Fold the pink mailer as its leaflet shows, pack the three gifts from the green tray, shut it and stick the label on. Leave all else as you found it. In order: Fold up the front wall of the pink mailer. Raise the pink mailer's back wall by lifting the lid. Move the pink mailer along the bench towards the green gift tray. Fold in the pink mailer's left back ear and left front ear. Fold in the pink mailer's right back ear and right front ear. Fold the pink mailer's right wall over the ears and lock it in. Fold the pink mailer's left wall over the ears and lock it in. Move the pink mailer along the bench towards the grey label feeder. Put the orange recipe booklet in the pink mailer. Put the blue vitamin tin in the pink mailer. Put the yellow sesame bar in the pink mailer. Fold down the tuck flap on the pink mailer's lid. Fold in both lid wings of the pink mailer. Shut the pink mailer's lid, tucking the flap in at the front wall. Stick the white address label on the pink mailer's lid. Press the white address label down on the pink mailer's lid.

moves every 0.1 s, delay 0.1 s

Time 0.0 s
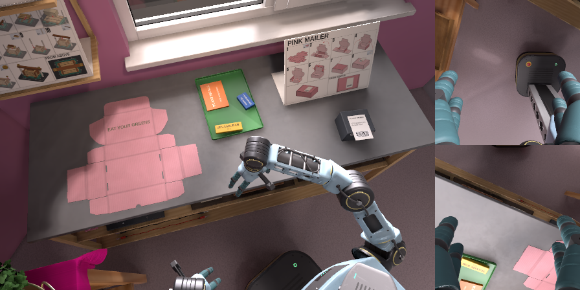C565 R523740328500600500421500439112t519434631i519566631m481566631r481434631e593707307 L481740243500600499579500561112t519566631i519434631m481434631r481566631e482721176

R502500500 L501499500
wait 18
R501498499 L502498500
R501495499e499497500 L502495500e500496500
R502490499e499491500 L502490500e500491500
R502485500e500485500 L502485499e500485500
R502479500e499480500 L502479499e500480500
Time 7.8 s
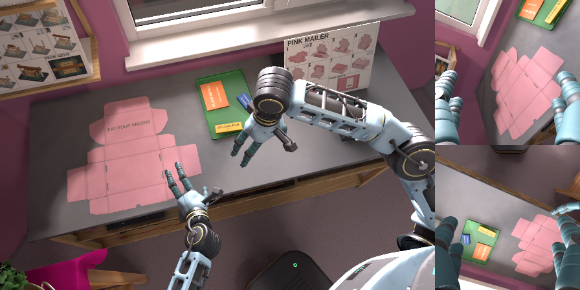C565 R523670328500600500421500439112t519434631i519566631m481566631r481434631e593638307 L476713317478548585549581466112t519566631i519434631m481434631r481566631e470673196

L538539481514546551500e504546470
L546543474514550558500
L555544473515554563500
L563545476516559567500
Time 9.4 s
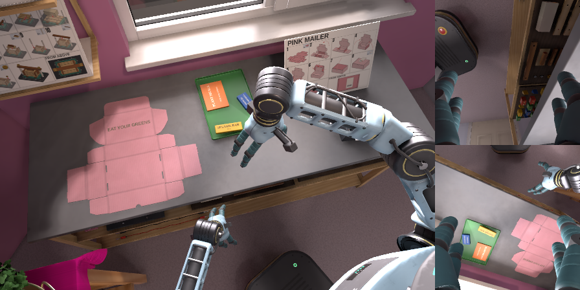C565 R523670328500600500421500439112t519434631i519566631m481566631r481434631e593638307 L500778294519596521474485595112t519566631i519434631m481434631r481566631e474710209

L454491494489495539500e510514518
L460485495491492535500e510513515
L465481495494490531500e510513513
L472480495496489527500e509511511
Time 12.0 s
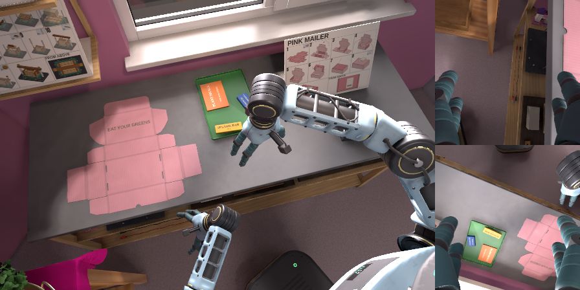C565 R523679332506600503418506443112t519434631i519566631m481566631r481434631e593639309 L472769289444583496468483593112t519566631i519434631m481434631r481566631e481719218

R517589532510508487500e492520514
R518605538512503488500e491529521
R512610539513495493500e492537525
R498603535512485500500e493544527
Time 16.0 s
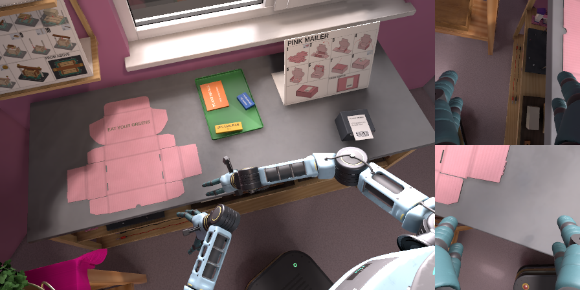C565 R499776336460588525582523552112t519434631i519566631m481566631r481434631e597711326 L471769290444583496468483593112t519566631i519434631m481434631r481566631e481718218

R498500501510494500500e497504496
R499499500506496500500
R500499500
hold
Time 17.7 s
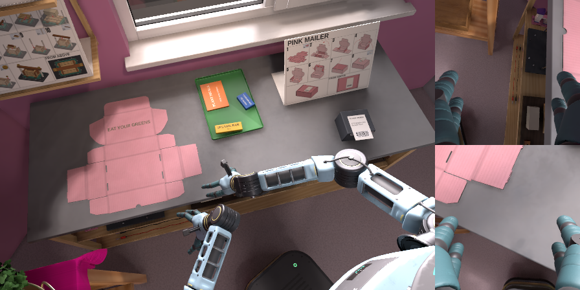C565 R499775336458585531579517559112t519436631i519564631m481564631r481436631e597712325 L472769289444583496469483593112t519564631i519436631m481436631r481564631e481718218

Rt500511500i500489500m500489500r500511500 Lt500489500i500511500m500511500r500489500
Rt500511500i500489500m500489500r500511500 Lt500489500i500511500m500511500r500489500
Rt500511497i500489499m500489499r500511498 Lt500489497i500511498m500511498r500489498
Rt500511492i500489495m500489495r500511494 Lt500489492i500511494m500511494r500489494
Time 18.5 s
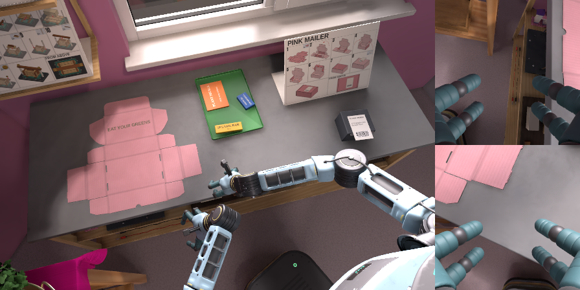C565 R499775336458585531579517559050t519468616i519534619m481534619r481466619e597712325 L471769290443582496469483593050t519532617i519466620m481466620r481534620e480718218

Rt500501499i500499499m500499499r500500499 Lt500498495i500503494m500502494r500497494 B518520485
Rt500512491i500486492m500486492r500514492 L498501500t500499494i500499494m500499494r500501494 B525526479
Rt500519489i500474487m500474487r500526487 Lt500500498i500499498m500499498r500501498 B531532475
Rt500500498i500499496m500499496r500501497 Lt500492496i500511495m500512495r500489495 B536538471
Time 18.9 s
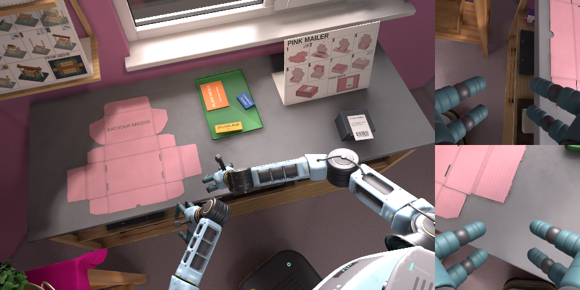C565 R492775342460585533582518555038t519474614i519527617m481527617r481473617e590712326 L463769297443582499474483595044t519530614i519470616m481470616r481530616e470718224

Rt500501498i500497496m500497496r500503496 Lt500498499i500502499m500503499r500498499 B540542467
Rt500496498i500507496m500507496r500493497 Lt500494497i500509496m500509496r500491496 B544545463
Rt500495501i500507500m500507500r500493500 Lt500503500i500496499m500496499r500504499 B547548461
Ri500507501m500507501 Lt500503500 B548550460
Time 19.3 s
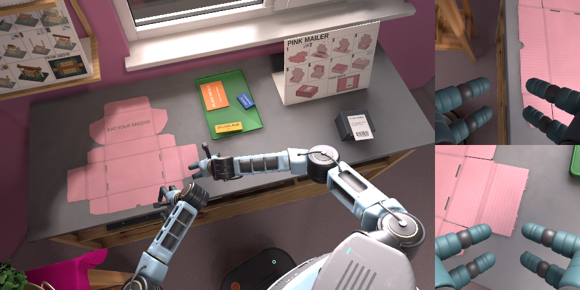C565 R480775355463585537587517546029t519477610i519522611m481522611r481478611e576712329 L446769313444582505483483597033t519525612i519476613m481476613r481524613e447718239

B549551460
B549550460
B547548461
B544546464
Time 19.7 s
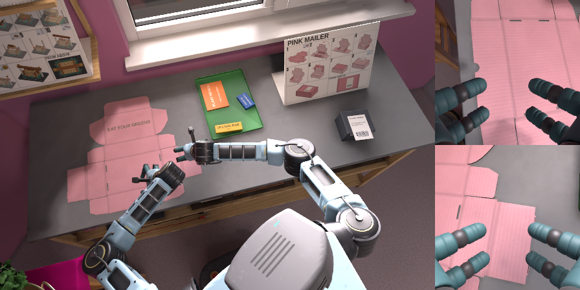C565 R466775372468585541592517536041t519471613i519528613m481528613r481472613e560712334 L428769334445583512495483598041t519528613i519472613m481472613r481528613e420718261

B541543466
B537538470
B531533474
B525527479
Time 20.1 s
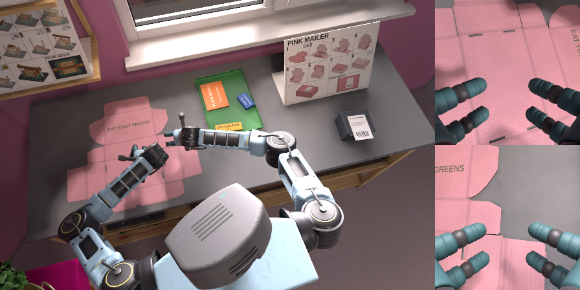C565 R457776387472585544595517527041t519471613i519528613m481528613r481472613e546712341 L415769353446583517504483598041t519528613i519472613m481472613r481528613e400718282

B519521483
B513514489
hold
hold
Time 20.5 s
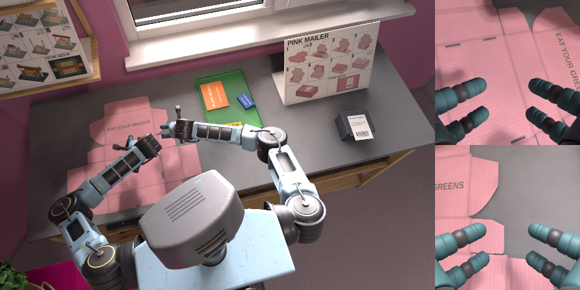C565 R454776394474585545596517523041t519471613i519528613m481528613r481472613e540712344 L410769362447583519509483598041t519528613i519472613m481472613r481528613e390718293

hold
hold
hold
hold
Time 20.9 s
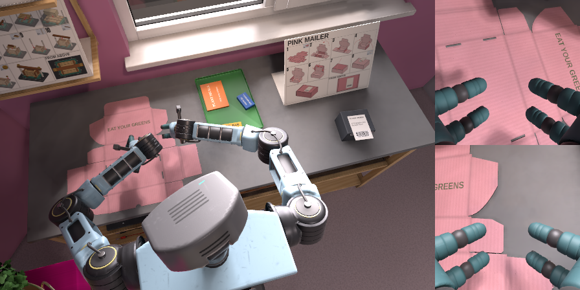C565 R454775393474585545596518523041t519471613i519528613m481528613r481472613e539712344 L411768361447582519508483598041t519528613i519472613m481472613r481528613e390718293

hold
hold
hold
hold
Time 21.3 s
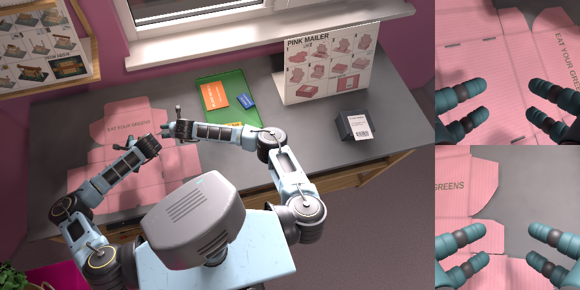C565 R454775393474585545596517523041t519471613i519528613m481528613r481472613e539712344 L411769362447582519508483598041t519528613i519472613m481472613r481528613e390718293

hold
L482503511e495488504
L463506522e491478507
L447509531e491477507
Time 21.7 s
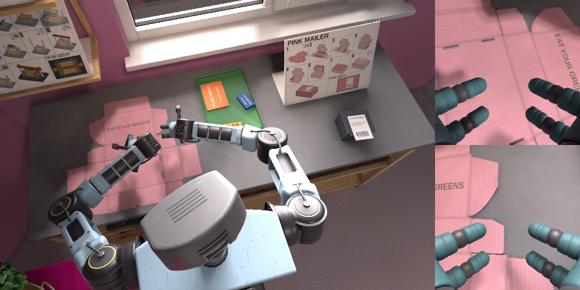C565 R454775393474585545596517523041t519471613i519528613m481528613r481472613e539712344 L408769363447582519509483598041t519528613i519472613m481472613r481528613e390717293

L442509534
L440509534
L440509533
L439510525
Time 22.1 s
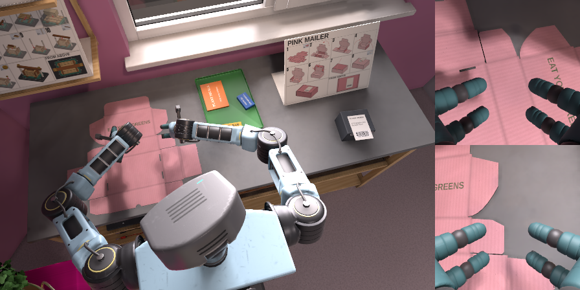C565 R454775394474585545596517523041t519471613i519528613m481528613r481472613e539712344 L389773375447583518508484598041t519528613i519472613m481472613r481528613e388711296

L439511514501501500500
L437512500
L436513488
L435514481
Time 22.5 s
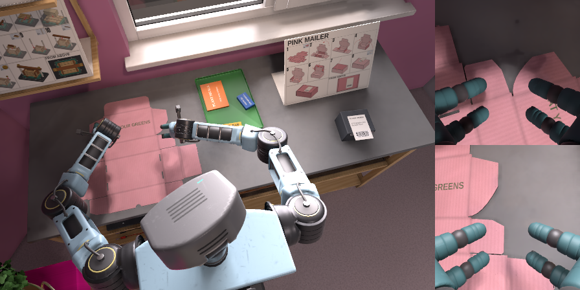C565 R454775394474585545596517523041t519471613i519528613m481528613r481472613e539712344 L369777380447583518508484598041t519528613i519472613m481472613r481528613e388710297

L438513479
L455509483
hold
L492500496
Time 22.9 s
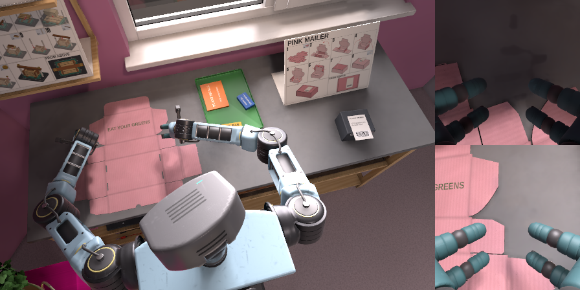C565 R454775393474585545596517523041t519471613i519528613m481528613r481472613e539712344 L351781374447583519509483598041t519528613i519472613m481472613r481528613e384710291

hold
hold
hold
R498520498 L501509498
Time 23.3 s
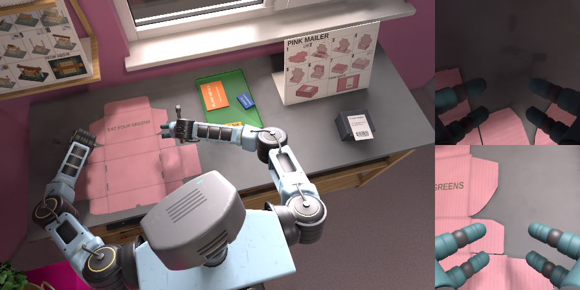C565 R454775394474585545596517523041t519471613i519528613m481528613r481472613e540712344 L350781374447583519509483598041t519528613i519472613m481472613r481528613e383710291

R495540498500501500500 L502519497
R496548498 L502526496
R498540497 L504526496
R507525493 L512518494
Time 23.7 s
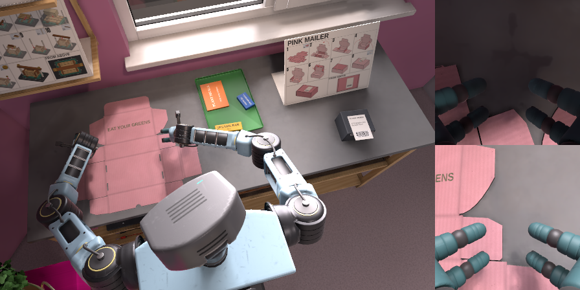C565 R452787393475586545596517522041t519471613i519528613m481528613r481472613e535716342 L350788373447583519509483598041t519528613i519472613m481472613r481528613e385712292

R515512489 L521509490
R525503488 L530502488
R531500488 L534499487
R535500488 L536499487
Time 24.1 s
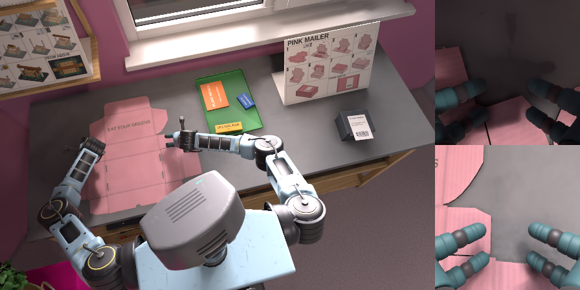C565 R457791391474585546596517522041t519471613i519528613m481528613r481472613e538719341 L356791371447582519509483598041t519528613i519472613m481472613r481528613e385714290

R537500489 L537499487
R538500491500499500500 L538499489500499500500
R540500494 L540499492
R541500497 L541499495
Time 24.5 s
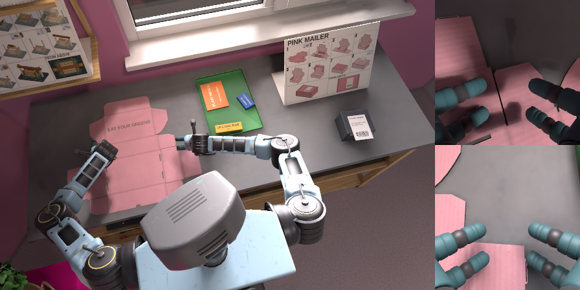C565 R469791387474585546596517522041t519471613i519528613m481528613r481472613e551719342 L368791367447582519509482598041t519528613i519472613m481472613r481528613e383714287

R542500500 L542499498
R542500501 L542500499
R541500501 L541500499500499500500
R534500497 L534499496
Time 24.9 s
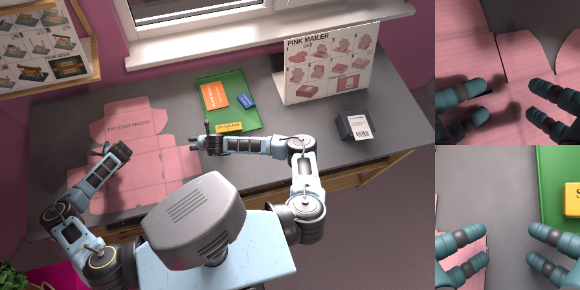C565 R482791387474585546596518523041t519471613i519528613m481528613r481472613e564717341 L381791366447582519508482598041t519528613i519472613m481472613r481528613e385716288

R525497494500499500500 L525496493
R513482496 L514482496
R505467501499501500500t500492506i500510507m500510507r500490507 L508465500500500499500
R497467505493512504500t500484516i500519518m500519518r500481518 L514451504500502495500
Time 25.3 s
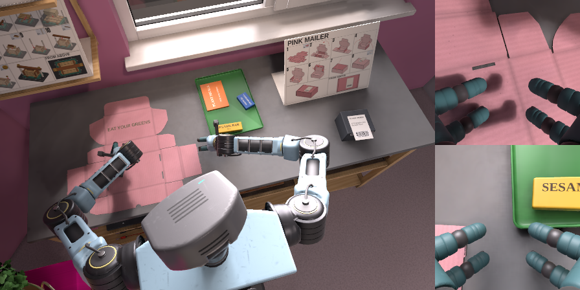C565 R490789386473585545596518523041t519471613i519529613m481529613r481471613e572716339 L389788365446582519507482598041t519528613i519472613m481472613r481528613e387717289

R493477506487524508500t500480516i500523517m500523517r500477517 L526446505500504492500
R490487506483534511500t500486511 L537444505500505489500
R489491506481538512500t500491504e479504505 L541444504500505488500
R489492505481539513500 L543443504500505487500
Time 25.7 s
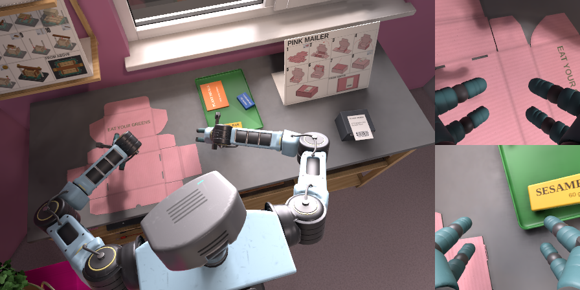C565 R488781388477589540596527495085t519450630i519551630m481551630r481449631e571714341 L398771366455586521510481598041t519528613i519472613m481472613r481528613e384712289

R488492505481539513500 L543443504501506487500
R488492505481539513500t500499500 L544443504501506487500
R489492505480539513500 L544443504501506487500
R489493505480539513500 L544443504500506487500
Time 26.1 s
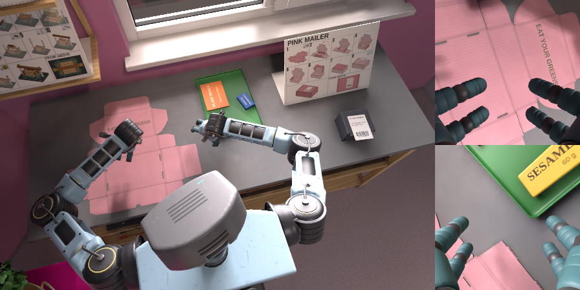C565 R484779390479593530578534448089t519447631i519553631m481553631r481447631e565715342 L412753368469592525513478597041t519528613i519472613m481472613r481528613e383707292

R489493505481539513500 L544443505500506487500
R489493505481539513500 L544443505500506487500
R490493505481539513500 L544443505501506487500e513480522
R490493505481539513500 L544443504501506487500e512474521
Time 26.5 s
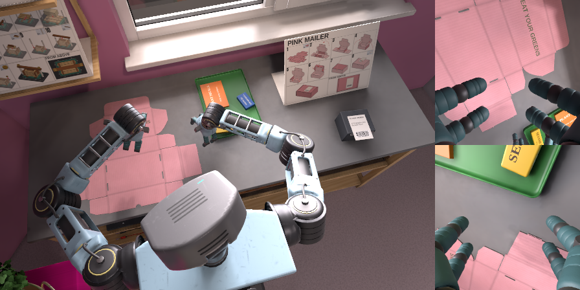C565 R479777392475595517537526411090t519447631i519553631m481553631r481447631e558717342 L428733370486595527517475595041t519528613i519472613m481472613r481528613e387701300

R490493505481539513500 L543443504501506487500e513470521
R490493505481539513500 L543443503501506487500e512464519
R490494504482536512500 L542446503501506487500
R493495503487526509500 L530461502
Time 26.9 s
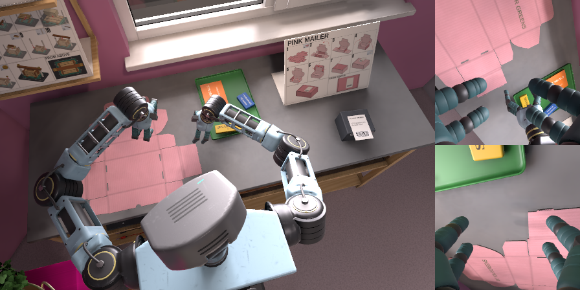C565 R476775394467594509492507401090t519447631i519553631m481553631r481447631e555719341 L442715371501596529519472594041t519528613i519472613m481472613r481528613e391691306

L517478501
L506491500500501497500
hold
hold
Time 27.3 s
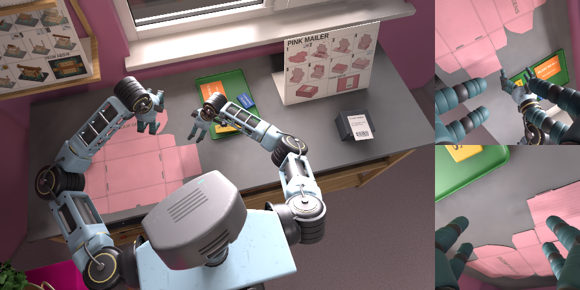C565 R475774394464593508479500402090t519447631i519553631m481553631r481447631e554719341 L447709372506596528520471594041t519528613i519472613m481472613r481528613e393688308

R500500499500500500500
L501500498
hold
hold
R495502498506488496500t500510497i500489496m500489496r500511496 L482512503500499503500
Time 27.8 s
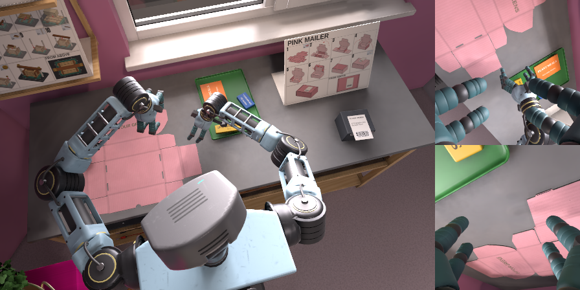C565 R475774394464593507479500402090t519447631i519553631m481553631r481447631e554720341 L447709372506596528520471594041t519528613i519472613m481472613r481528613e393688308

R489505498513476492500t500513493i500488494m500488494r500512494 L464524508500497506500
R484507498518466489500t500514489i500487490m500487490r500513490 L449534511500496508500
R482508498519463487500t500514488i500486490m500486490r500514490 L444538512500496509500
R482508497519462486500t500507499i500487498m500487498r500513498 L444539512499496510500
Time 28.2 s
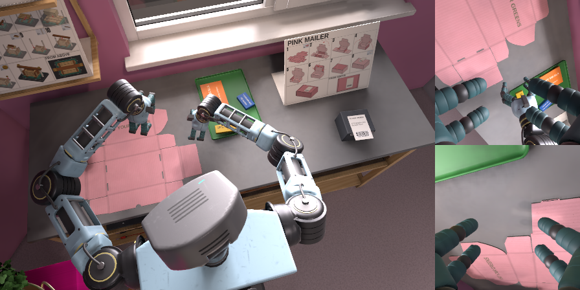C565 R471776394469594511506514401062t519462623i519540624m481540624r481460625e550718342 L435717375500596528519472594041t519528613i519472613m481472613r481528613e390690305

R483509497520461486500t500501498i500496494m500496494r500504494 L444538512500496510500
R484509497520461487500t500504494i500497494m500497494r500503494 L445538512500496510500
R484509497520461487500t500502494i500500494m500500494r500500494 L444538512500496510500
R484509497520462487500t500505494i500497494m500497494r500503494 L444539512500496510500
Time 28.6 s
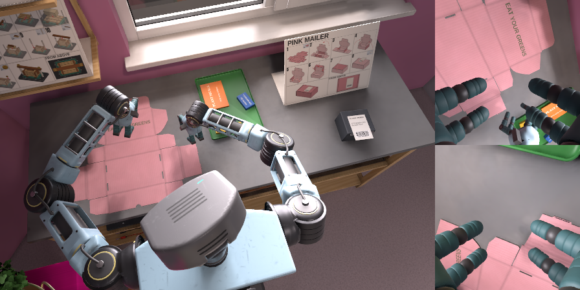C565 R466779394477595520550529418047t519468617i519532618m481532618r481468618e544716343 L417730379489596527517475595041t519528613i519472613m481472613r481528613e385694300

R483508497520462487500t500505498i500490496m500490496r500509496 L444539512500496510500
R484509497519462487500t500501499i500499499m500499499r500501499 L444539512500496510500
R484509497519462487500t500500499i500500499m500500499r500500499 L445539511500496510500
R484509498519462487500r500498499 L446540504500496510500
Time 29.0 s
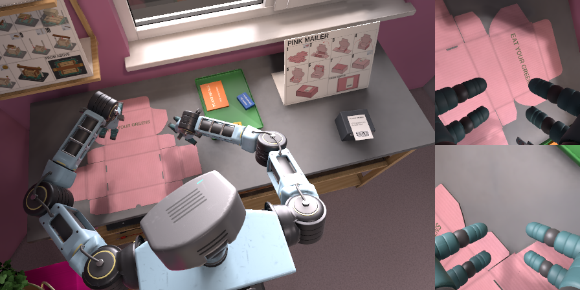C565 R460783394480593532583533455039t519472614i519527614m481527614r481473614e539715343 L398743384478594526516478596041t519528613i519472613m481472613r481528613e384696298

R484509497520461487500i500501499m500501499 L449543495500496510500
R485509497520461487500 L450545488500496510500
R485509497518463488500 L451546485500496510500
R490506498513474492500 L452546484500497510500
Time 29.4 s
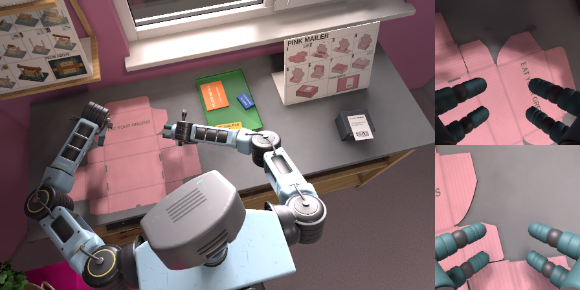C565 R454786393477587543597522508041t519471613i519529613m481529613r481471613e534714342 L379759382466591523513480597041t519528613i519472613m481472613r481528613e382701294

R495503499507486496500 L452547484500497510500
L452547484500496510500
L452547484500496510500
L452546484500496510500
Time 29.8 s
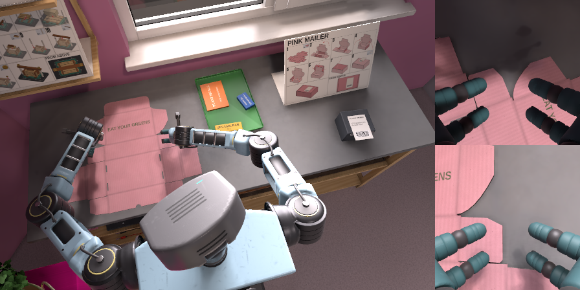C565 R452787393474585546596517521041t519471613i519529613m481529613r481471613e534714342 L364773378457588521511482598041t519528613i519472613m481472613r481528613e382705292

R502500499500500500500 L455546484500497510500
R502507498 L469539488
R502514497 L485531492
R502516497 L498522496501499502500
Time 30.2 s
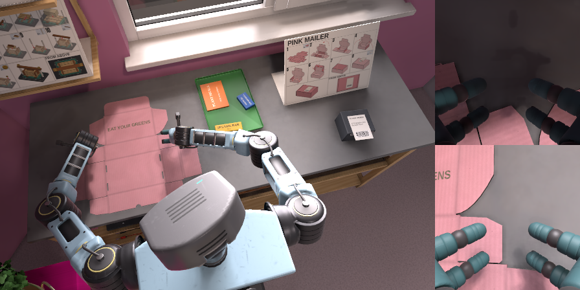C565 R452788393474585546596517521041t519471613i519529613m481529613r481471613e534714342 L350787374448583519510483598041t519528613i519472613m481472613r481528613e385710292

R502514498 L502515498
L502508498
hold
hold
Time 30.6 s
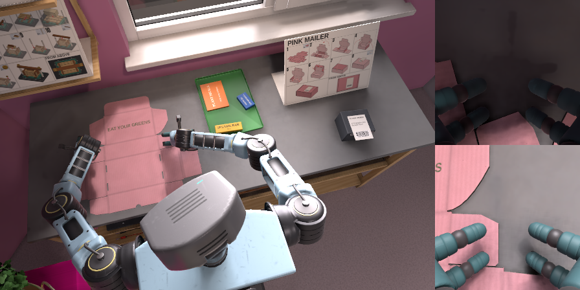C565 R452792393475585546596517521041t519471613i519529613m481528612r481471613e532716341 L350792373447583519509483598041t519528613i519472613m481472612r481528613e387713293

Lm500499501
hold
Lm500498501
R503501497m500502501 L506500498m500498502
R508500494 L513499495m500497502
R517499491 L522499491
R527499489 L530499488
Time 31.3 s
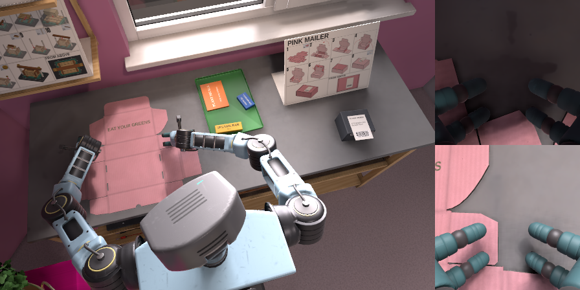C565 R453792392475585545596517521041t519471613i519529613m481528612r481471613e535716341 L352792372447583519509483598041t519528613i519472613m481473612r481528613e386713292

R534499489m500503502 L536499487
R537500489500499500500 L539500486500499500500m500497502
R539500490 L540500487
R540500492 L540500489
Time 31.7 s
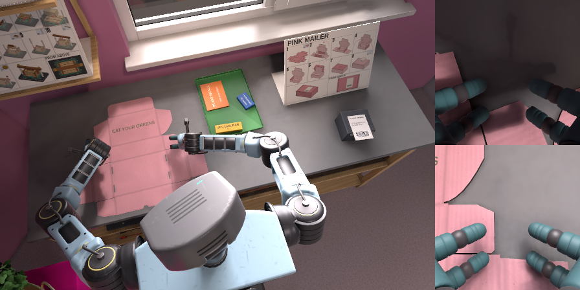C565 R462792389474585546596517522041t519471613i519529613m481529613r481471613e544716343 L361792369447583520509483598041t519528613i519472613m481471613r481528613e384713289

R541501495 L541500493500499500500m500497501
R542501498500499500500 L543501496
R543501500 L544501498m500498501
R544501501 L545501499500499500500
